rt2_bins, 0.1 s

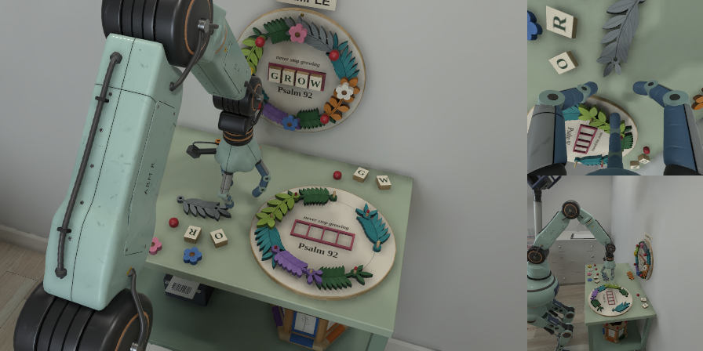R 457 -18 60, 1 -1 -100, 99 -16 1, 59, tips 0 -37 146, 33 19 146, -32 19 146. Base. Camera -280 -272 812, 72 19 -67, 29 -96 4

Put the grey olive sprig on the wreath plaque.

0 125 139 127 128 128 154 149 128 128 128 128 128 128 128 128 128 128 128 128
